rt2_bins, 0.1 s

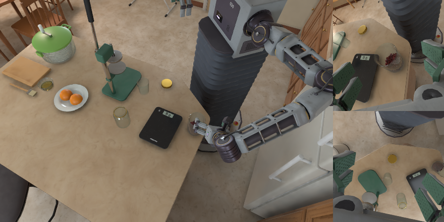R 352 -13 459, 0 0 -100, 0 100 0, 112. L 388 484 208, -15 -75 -64, -92 35 -19, 112. Camera 719 865 1056, -17 -51 -84, -95 32 0

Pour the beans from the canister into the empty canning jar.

0 128 128 128 128 128 128 0 128 130 119 122 135 138 0
